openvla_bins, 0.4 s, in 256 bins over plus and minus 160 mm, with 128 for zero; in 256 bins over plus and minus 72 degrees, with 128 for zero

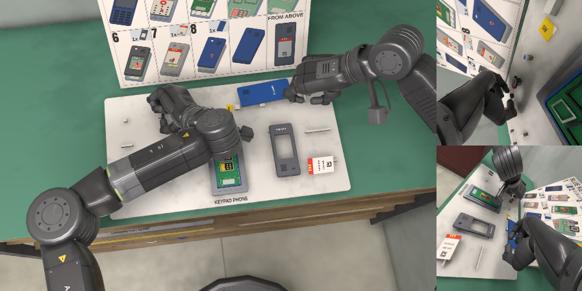R 177 -89 872, 0 30 95, -99 -13 4, 2, tips 17 34 106, 19 59 108, 6 43 74, -10 40 66, -21 39 60. L -130 -64 941, -66 28 69, 13 96 -26, 8, tips 17 -31 106, 18 -63 108, 6 -43 74, -10 -40 66, -22 -39 59. Base. Camera 892, -1 -30 -95

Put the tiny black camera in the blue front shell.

128 128 128 128 128 128 6 128 128 128 128 128 128 128 128 128 128 128 128 128 128 128 129 129 130 128 128 128 15 128 126 128 128 130 128 128 128 128 128 128 128 128 128 128 128 128 128
